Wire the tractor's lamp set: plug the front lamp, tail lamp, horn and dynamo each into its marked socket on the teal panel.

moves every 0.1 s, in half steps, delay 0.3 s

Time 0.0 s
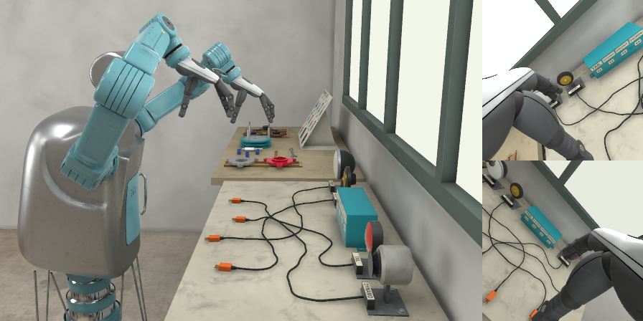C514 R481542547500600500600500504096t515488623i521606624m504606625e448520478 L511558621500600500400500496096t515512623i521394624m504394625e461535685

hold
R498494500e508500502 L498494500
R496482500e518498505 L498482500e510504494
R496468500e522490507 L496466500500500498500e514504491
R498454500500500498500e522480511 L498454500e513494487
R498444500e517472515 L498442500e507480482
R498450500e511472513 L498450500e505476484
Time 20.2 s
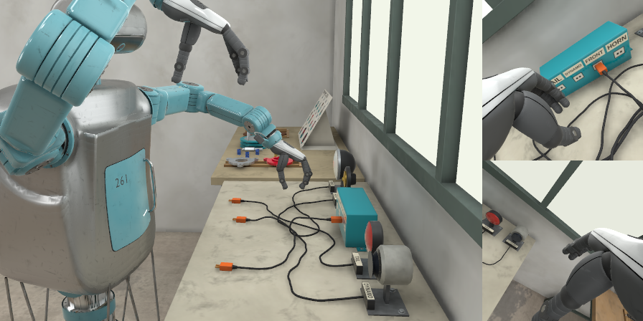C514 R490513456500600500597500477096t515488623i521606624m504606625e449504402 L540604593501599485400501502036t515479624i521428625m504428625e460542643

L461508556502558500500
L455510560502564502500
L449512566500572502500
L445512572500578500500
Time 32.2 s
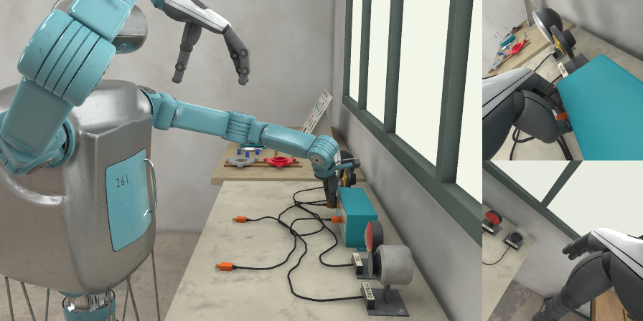C514 R490513456500600500597500477096t515488623i521606624m504606625e449504402 L572619594517598502496503400013t510465623i521439626m505437626e500561605

hold
hold
L500500500500500500500
Lt511450466m504521489
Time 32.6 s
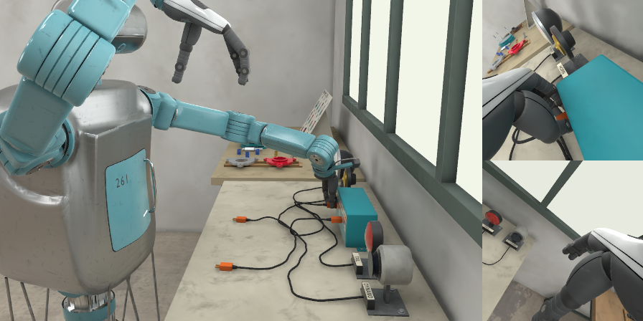C514 R490513456500600500597500477096t515488623i521606624m504606625e449504402 L572619595518598502496503400013t509465623i521439626m501437625e500561605

hold
Lm501520490
Lm497518491
Lt507459478i498530485m498514494
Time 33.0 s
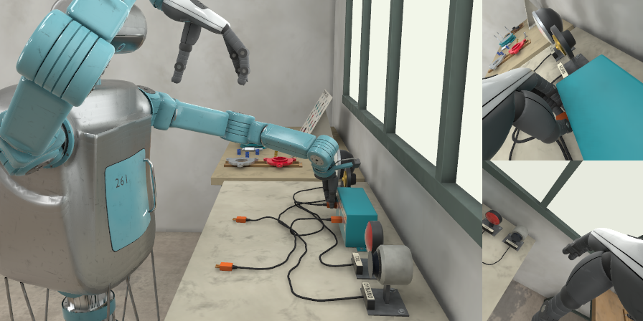C514 R490513456500600500597500477096t515488623i521606624m504606625e449504402 L572619595518598502496503400013t509465623i521439626m504437625e500562604

Lt502485495i500511496m502505498
Lt501501500i500499500m501500500
Lt500501500m501499500
Lt500501500i500499500m501499500
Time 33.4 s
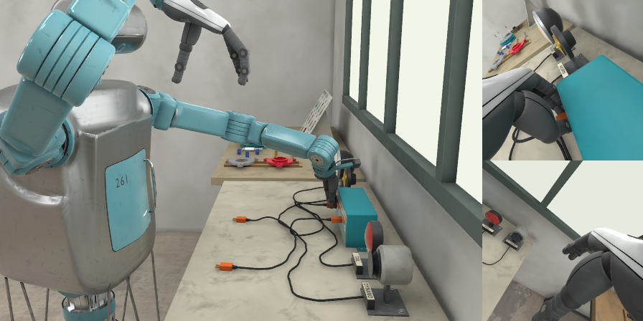C514 R490513456500600500597500477096t515488623i521606624m504606625e449504402 L572619595518598502497503400013t508466623i521439626m506437625e500562604

Lt500501500i500498500m501498500
Lt501506500i500495500m501495500
Lt504507500i500495499m499494499
Lt505505501i500495499m497498500
Lt504501501m497501500
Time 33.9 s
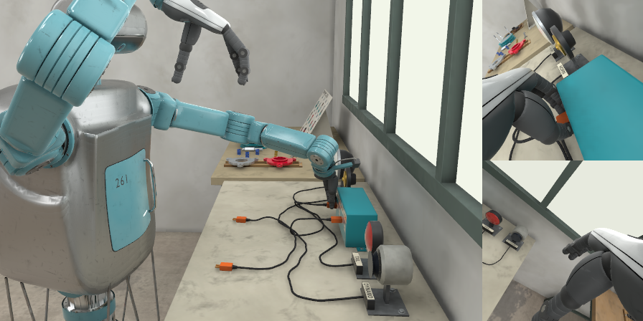C514 R490513456500600500597500477096t515488623i521606624m504606625e449504402 L572619595518598502496503400019t509469623i521436626m508434626e500561604

L498496500t503504501i500494500m498498500
L494484498500502502500i500497500m499497500
L490468496500504504500
L480452489500518502500i500501500m499499500
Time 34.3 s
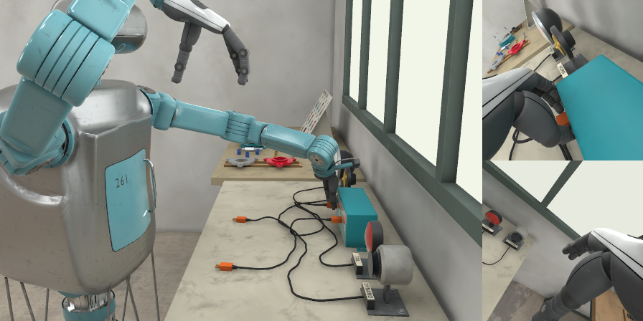C514 R490513456500600500597500477096t515488623i521606624m504606625e449504402 L572619595518598502496503400030t513475624i521431625m506430625e500561604

L469444483500536500500
L455450470500562502500
L448464460500584502500
L444478447498596502500e442472575
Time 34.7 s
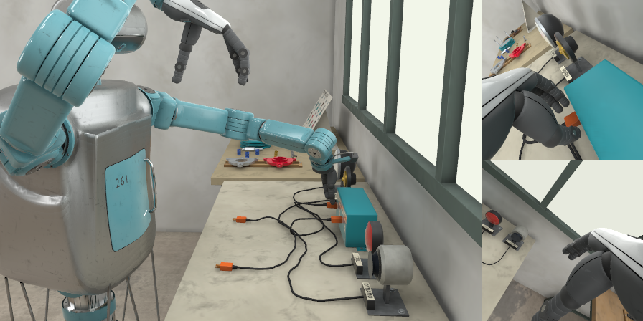C514 R490513456500600500597500477096t515488623i521606624m504606625e449504402 L569613593517599501490503401036t515478625i521427625m505428625e499559608

L441486439498598502500e443472565
L439492431500596504500e450480550
L437496425500594502500e456484538
L438500419500592502500
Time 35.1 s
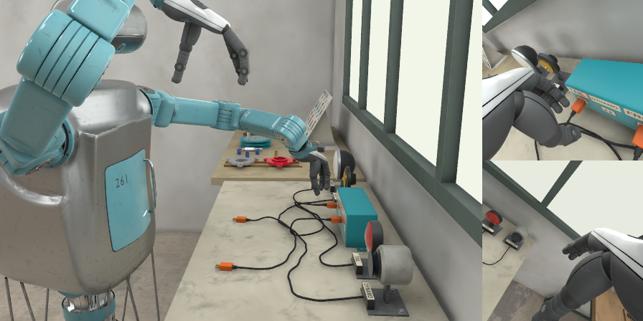C514 R490513456500600500597500477096t515488623i521606624m504606625e449504402 L561605586515599494446503416036t515478625i521428625m504428625e488554623

L436504417500590502500
L438506415498588502500
L436506411498586502500
L436508409500584502500
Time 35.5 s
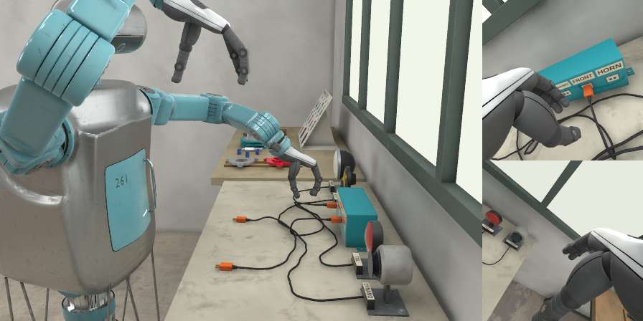C514 R490513456500600500597500477096t515488623i521606624m504606625e449504402 L546603569505599487403502477036t515478625i521428625m504428625e479550632

L434510407500584502500
L434512407500582502500e535506472
L434514407500580502500
L434516407500580502500
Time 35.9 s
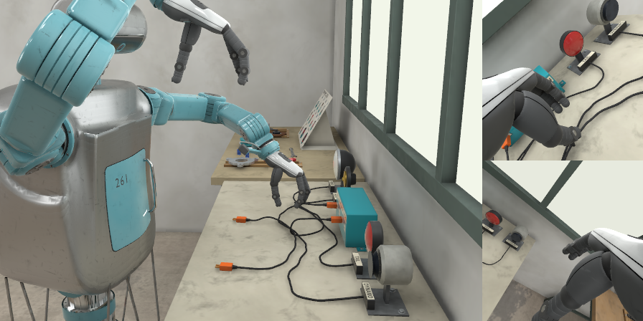C514 R490513456500600500597500477096t515488623i521606624m504606625e449504402 L532604551496599487408501538036t515478625i521428625m504428625e478551632

L432520409500580502500
L432520413500580500500
L432522421500578500500
L439524439500570500500
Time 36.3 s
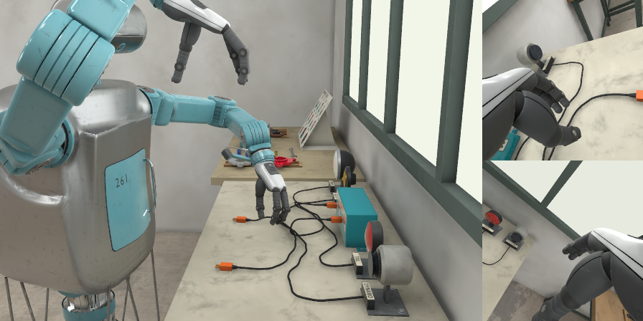C514 R490513456500600500597500477096t515488623i521606624m504606625e449504402 L517607532488599493445500584036t515478625i521428625m504428625e487553624

L450524458500560500500e531514443
L465520476498544500500
L478514489498530500500
L488508497500514500500
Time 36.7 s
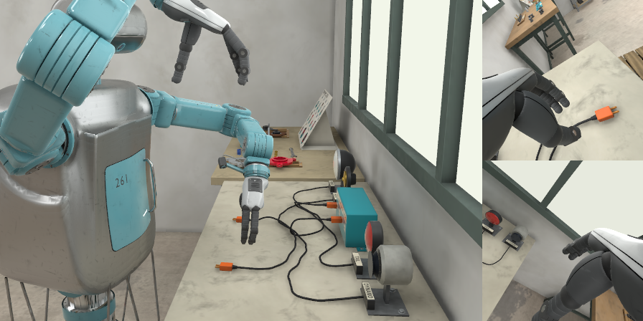C514 R490513456500600500597500477096t515488623i521606624m504606625e449504402 L503612516486599500498499600036t515478625i521428625m504428625e498558610

hold
hold
L500500500500500500500
L500502500
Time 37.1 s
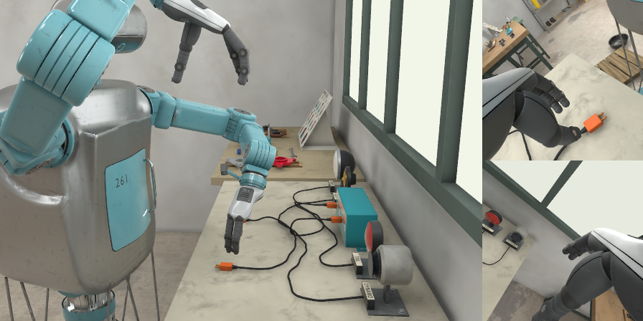C514 R490513456500600500597500477096t515488623i521606624m504606625e449504402 L498615512486599503521500598036t515478625i521428625m504428625e500560604

L492510504500498500500
L484520507500496500500
L480534509500494500500
L482544507500492500500t500499500i500501500m500501500
L490546504
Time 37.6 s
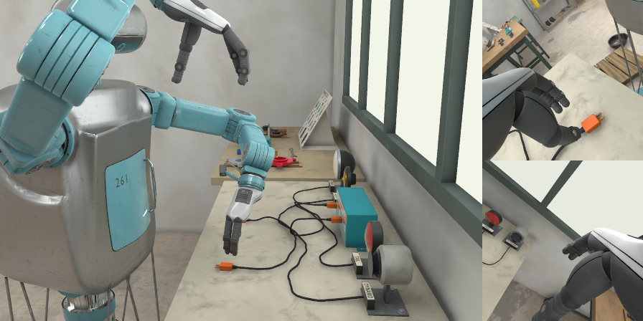C514 R490513456500600500597500477096t515488623i521606624m504606625e449504402 L496617513486599503520500598036t515478625i521428625m504428625e500560604

L494540502t500497500i500501500m500503500
L498530500t500496499m500501499
L500520500t501490498i500505499m500503499
Lt500499500i500499500m500501500
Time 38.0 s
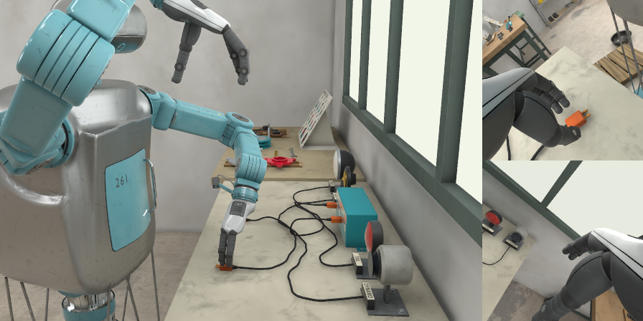C514 R490513456500600500597500477096t515488623i521606624m504606625e449504402 L493625514486599503517500599034t515477625i521429625m504429625e498564606

Lt500493499i500504500m500503500
L500500500t499504501i500500501m500500501
Lt500498501i500503501m500504501
Li500504500m500504500
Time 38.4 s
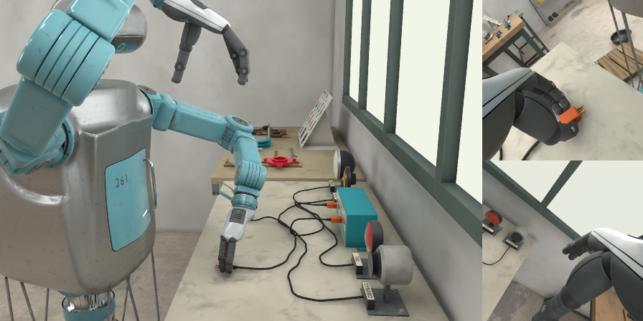C514 R490513456500600500597500477096t515488623i521606624m504606625e449504402 L493629514486599503517500599026t516472624i521431625m504431625e497567605

L500502502500498500500t500496500i500506500m500505500
Lt500495500i500506500m500505500
Lt500497500i500505500m500505500
Lt500496499i500503499m500501500
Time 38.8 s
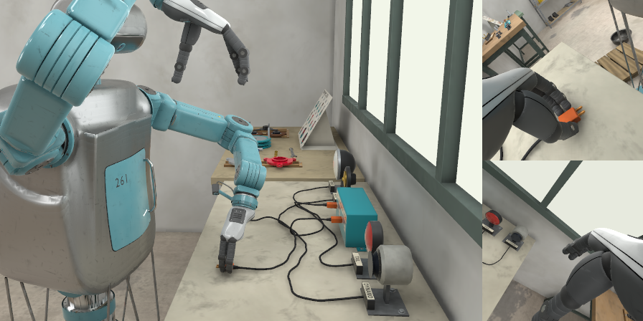C514 R490513456500600500597500477096t515488623i521606624m504606625e449504402 L493629514486599503517500599022t515471625i521434626m504434625e497567605

Lt501487495i499507497m500503498
Lt502479492i499512495m500505497
Lt502478492i499514495m500507497
L500500500
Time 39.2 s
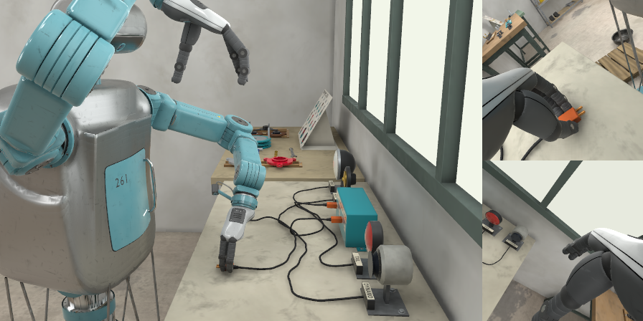C514 R490513456500600500597500477096t515488623i521606624m504606625e449504402 L493629514486599502516500599017t515469625i521438626m504437626e497567606

hold
hold
L504484500
L510468500500496500500
L524458501500470500500
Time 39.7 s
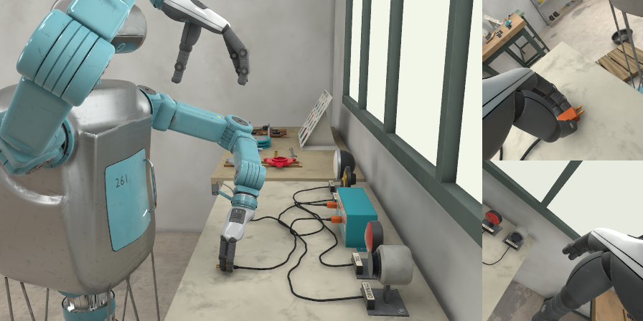C514 R490513456500600500597500477096t515488623i521606624m504606625e449504402 L493629514486599502516500599015t515467624i521438625m504437625e497567606

L536456506500438500500
L547460512500414500500
L555464517498402500500
L561472523498396500500
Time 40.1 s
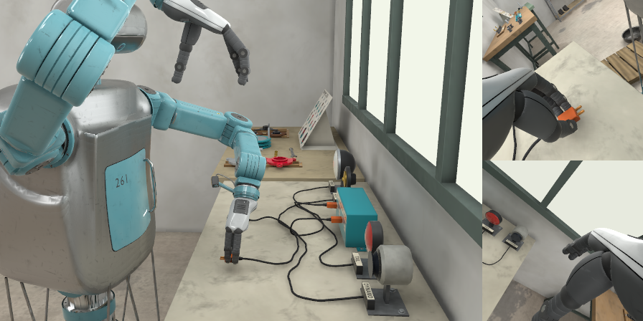C514 R490513456500600500597500477096t515488623i521606624m504606625e449504402 L497622514486599501501500600015t515467624i521438625m504437625e497564607

L561476529500394500500e490514508
L560480535500394498500e498516494
L558484539500394498500e507522480
L556488545500394500500e511524468
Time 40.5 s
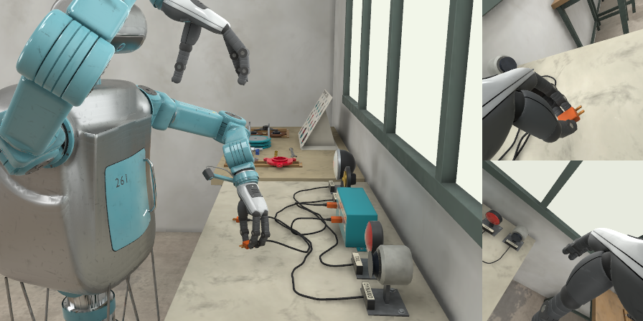C514 R490513456500600500597500477096t515488623i521606624m504606625e449504402 L508615518489599491436500577015t515467624i521438625m504437625e493564614

L554492549500396500500e516524459
L552494552502396498500e518524453
L548496554502396500500e518524449
L544498554502400500500e516518451
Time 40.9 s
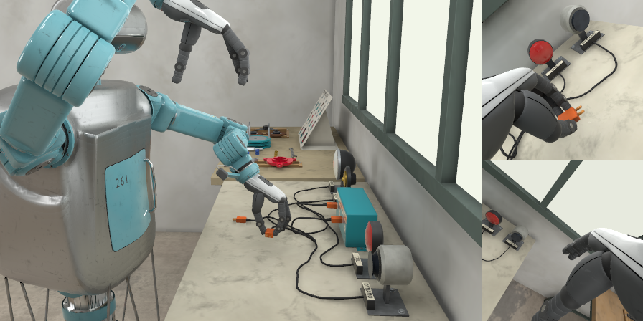C514 R490513456500600500597500477096t515488623i521606624m504606625e449504402 L521612527499599485401500511015t515467624i521438625m504437625e493568611

L540504552502406500500e530474459
L538508552502408502500e548424464
L542506554502404500500e548408466
L538508550502410500500e534432464
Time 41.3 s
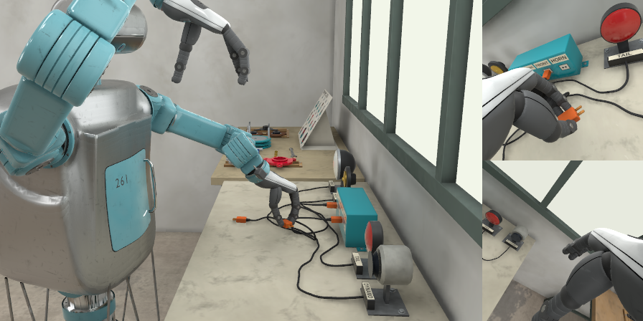C514 R490513456500600500597500477096t515488623i521606624m504606625e449504402 L531611538509599488419500442015t515467624i521438625m504437625e497572602

L532510538500424500500e520464467
L525514523500446500500e511484472
L520514511500468500500e507494480
L510510504500486500500e505496488
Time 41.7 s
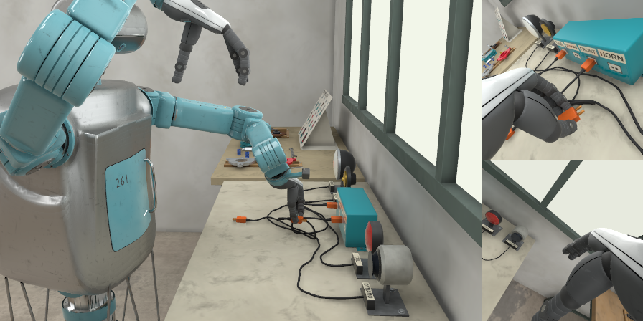C514 R490513456500600500597500477096t515488623i521606624m504606625e449504402 L539613549514599497471501404015t515467624i521438625m504437625e505557595

L504504502
hold
hold
L514506497500500500500
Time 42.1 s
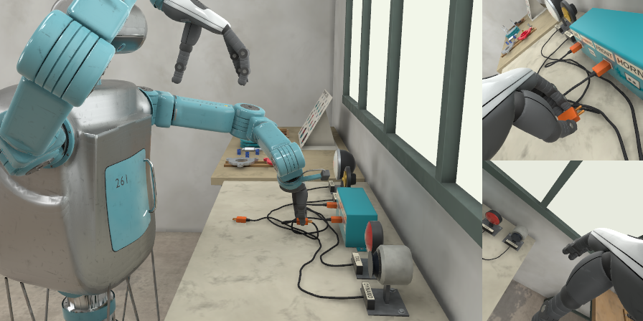C514 R490513456500600500597500477096t515488623i521606624m504606625e449504402 L543615552514599500492501400015t515467624i521438625m504437625e507555591

L528512495
L544516496502500500500
L554516496502498500500
L558512493
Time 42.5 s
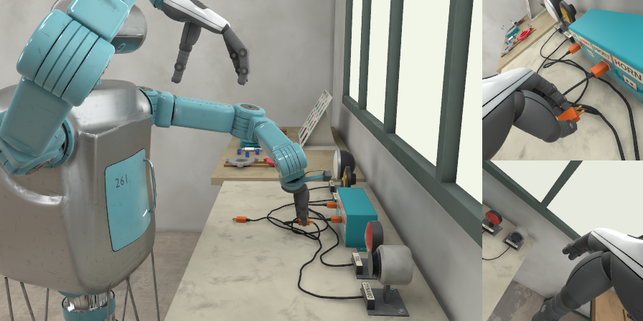C514 R490513456500600500597500477096t515488623i521606624m504606625e449504402 L545616551514599500492501400015t515467624i521438625m504437625e507555590

L558506493
L548502496
L534500498
L524500497
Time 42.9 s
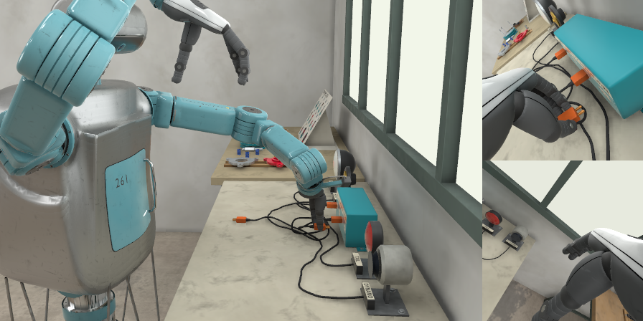C514 R490513456500600500597500477096t515488623i521606624m504606625e449504402 L556619550513599501493502400015t515467624i521438625m504437625e508556583

L520500497502500500500
L518500499
L514500499
L508500500
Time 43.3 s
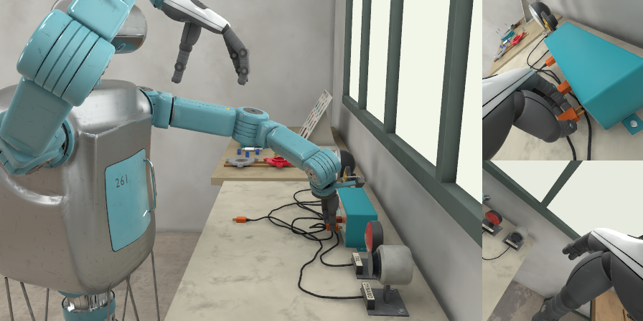C514 R490513456500600500597500477096t515488623i521606624m504606625e449504402 L563619550514599501493502400015t515467624i521438625m504437625e509556577

hold
L504500498
hold
Lt504473489i499518493m501509496
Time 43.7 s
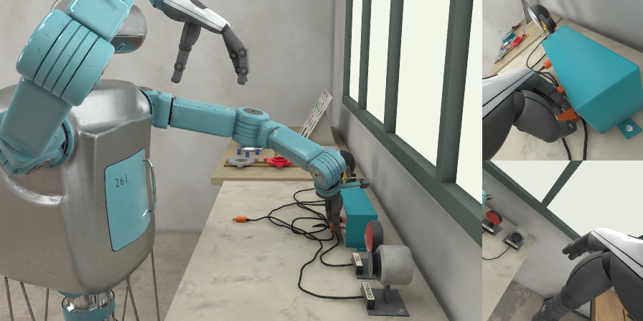C514 R490513456500600500597500477096t515488623i521606624m504606625e449504402 L565619550513599502493503400015t514467624i521438625m504437625e509556575

L504500496t507458477i499529486m501515493
L504500494498498498500t510450466i499536480m501519491
L506500494498496498500t510450465i499537479
L510500492500494498500m501520490
L512500493500492498500
L514500493498492498500
L516500493498492498500
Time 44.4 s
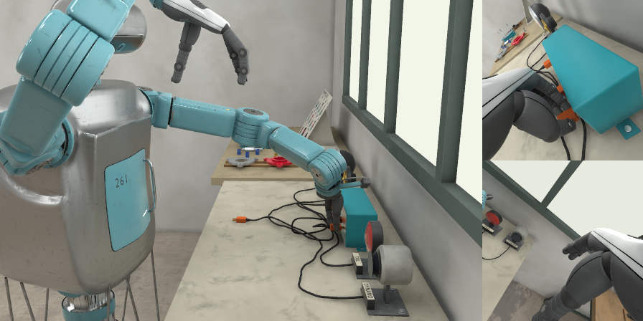C514 R490513457500600500597500477096t515488623i521606624m504606625e449504402 L565619549513599502495502400013t514465623i521438625m503437625e509556574

L518500493498494498500
L520500493498494498500
L520502491498494498500
L524502491498494498500
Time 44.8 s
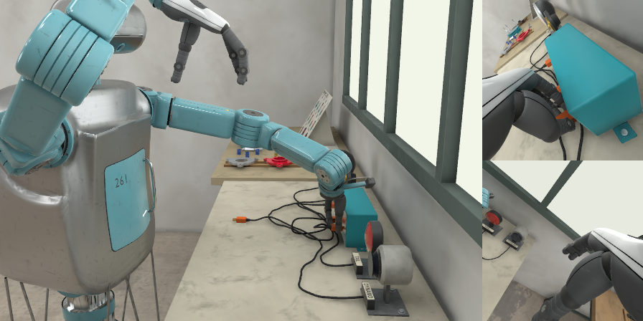C514 R490513457500600500597500477096t515488623i521606624m504606625e449504402 L567619549513599503501503400013t513465623i520438625m500437625e509557570

L524502491498496496500
L522500491498498496500
hold
hold
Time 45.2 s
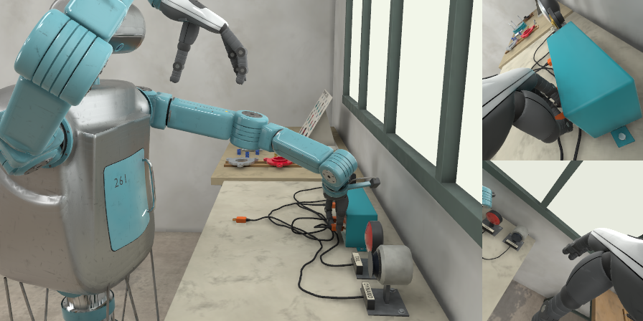C514 R489513457500600500597500477096t515488623i521606624m504606625e449504402 L567619549512599504506503400013t509464623i520438625m499436625e509557565

hold
L508500492498510496500
L502500494498518498500
L498498496496520498500e506488542
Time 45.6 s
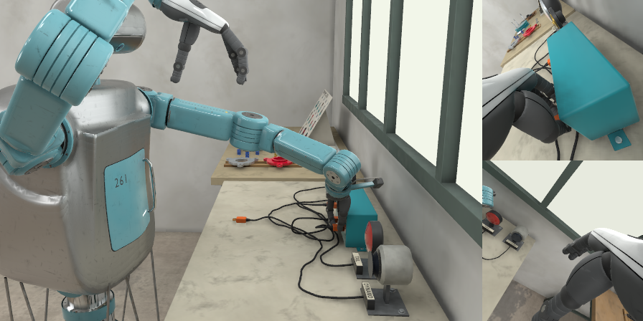C514 R489513457500600500597500477096t515488623i521606624m504606625e449504402 L569619549512599505509504400013t507464622i521438625m499434625e508557562

L494498498498518498500
L492498498498514500500
L492498498498510502500t511451466m505520491
hold
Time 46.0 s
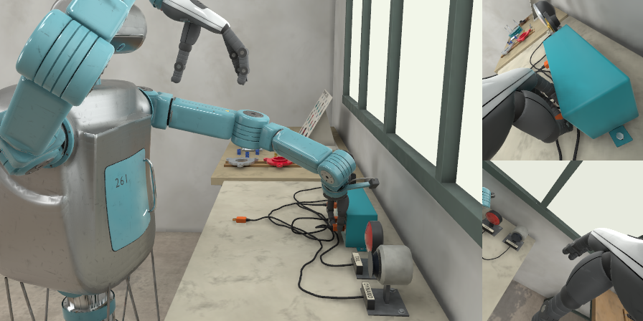C514 R490513457500600500597500477096t515488623i521606624m504606625e449504402 L568619549513599503500503400013t510464623i521437625m499436625e509556569

hold
hold
L498498500500500500500
hold
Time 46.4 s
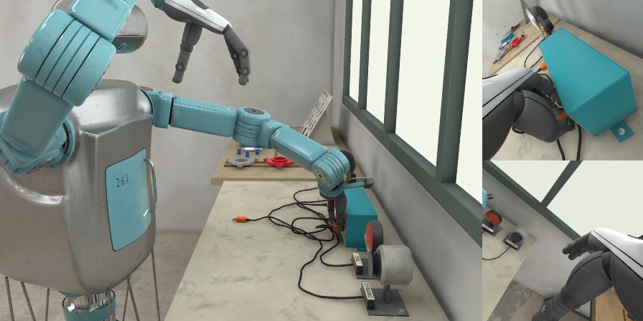C514 R490513456500600500597500477096t515488623i521606624m504606625e449504402 L568619549514599502493503400013t513465623i522437625m501437625e509555573

hold
hold
L500500500500500500500
hold
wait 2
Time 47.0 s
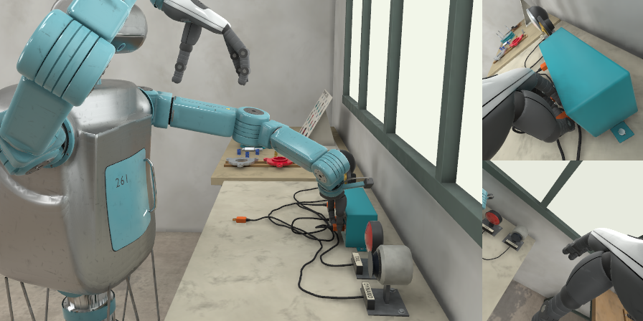C514 R490513456500600500597500477096t515488623i521606624m504606625e449504402 L568619549514599502494503400013t513465623i522437625m501437625e509555573

Lt505462479i498528487m503514494
Lt501488496i499509498m501504499
Lt500501500i500499500m499500500
Lt500501500i500499500m499499500
Lt500501500i500498500m500498500
Lt500501499i500498499m500498499
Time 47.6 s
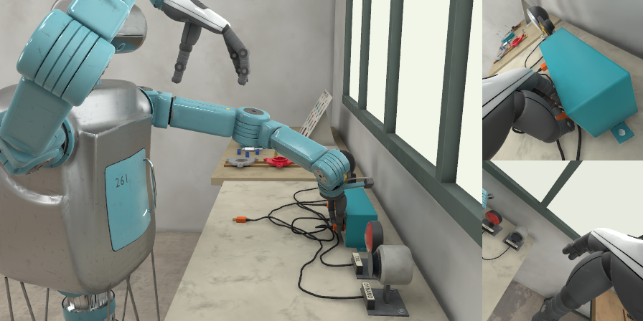C514 R490513456500600500597500477096t515488623i521606624m504606625e449504402 L568619549514599502494503400015t512466623i521437626m502436626e509555572

Lt501507499i500495499m500495499
Lt502507501i500495500m502496500
L498496500t503506501i500494500m502496500
L496482500t502506501i500494500m502495500
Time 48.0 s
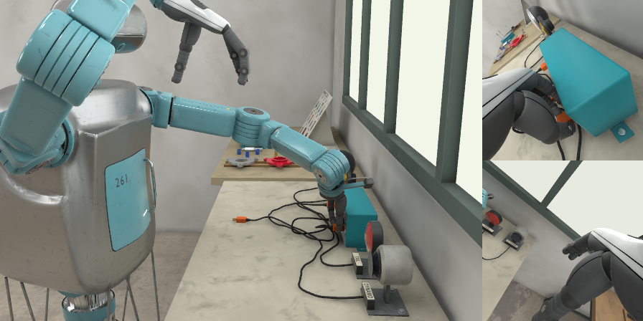C514 R490513456500600500597500477096t515488623i521606624m504606625e449504402 L568619549514599502494503400020t512469623i521434625m501433625e509555572

L490466500500504500500i500497500m501498500
L480450503498518502500i500501500m501500500
L471442511498538502500
L463452522500564500500
